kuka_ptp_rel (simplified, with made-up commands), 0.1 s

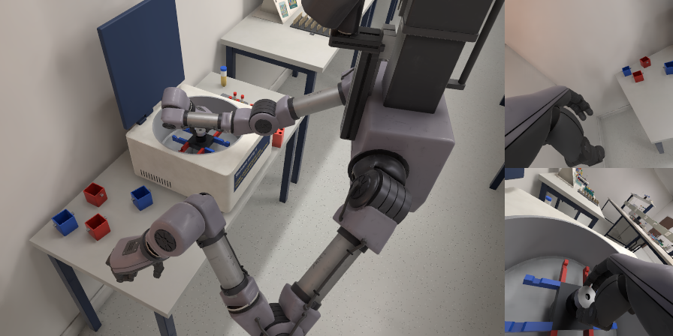R joints 55 -4 32 -31 -112 127, 596 -329 169, 0 0 -100, -63 -77 0, 33, tips 15 22 124, 23 70 125, 5 68 125, -12 43 56, -28 40 50. L joints 32 41 122 44 -109 22, 505 401 399, 0 0 -100, -100 0 0, 55, tips 15 -12 124, 24 -82 125, 5 -82 125, -11 -40 66, -27 -37 59. Torso joints 448. Base. Camera 213 812 1183, 11 -69 -71, -98 -19 4

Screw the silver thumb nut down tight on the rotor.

R: PTP_REL {A1 0.04, A2 -0.01, A3 -0.07, A4 0.01, A5 0.03, A6 0.03}
R: GRIP(17.5)
